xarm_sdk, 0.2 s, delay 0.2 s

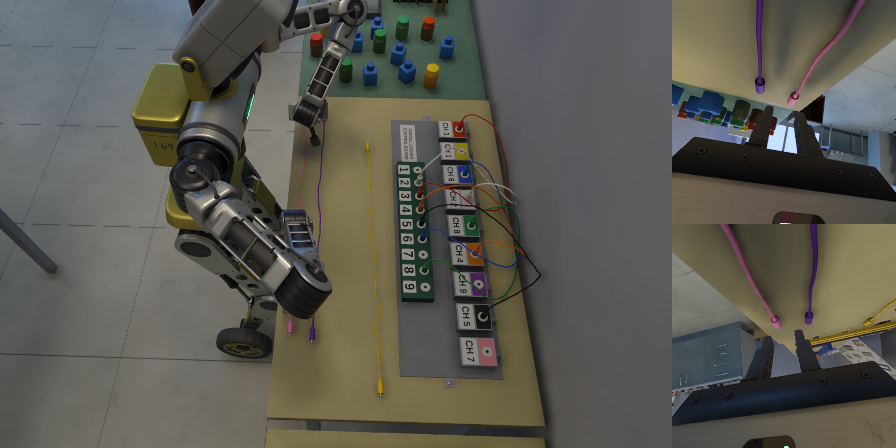R 235 -320 52, 6 -73 -68, 100 7 2, 30. L 190 327 51, -6 73 -68, -99 -11 -2, 30. Base. Camera 381 -786 1205, -5 52 -85, 99 11 0
right.set_servo_cartesian([235.5, -320.4, 51.7, 178.2, 47.2, 92.5])
right.set_gripper_position(232)
left.set_servo_cartesian([189.7, 327.3, 51.0, -178.0, 47.3, -82.3])
left.set_gripper_position(232)
base.move(0.0, 0.0, 0.0)

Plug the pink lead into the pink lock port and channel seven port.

right.set_servo_cartesian([227.5, -322.9, 49.1, 179.5, 47.9, 94.0])
left.set_servo_cartesian([180.0, 329.8, 49.1, -179.4, 48.2, -83.7])
base.move(-0.1, 0.1, 0.0)
